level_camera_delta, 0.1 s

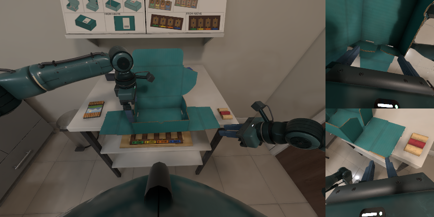R 251 399 285, -49 69 54, 73 -1 68, 31. L -125 351 361, 0 100 2, 6 2 -100, 109. Base. Head -1 44. Camera 433, 0 70 72, 100 0 0

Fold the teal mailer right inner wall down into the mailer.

R500509501505508503500 L500514501498500500501 B500500500
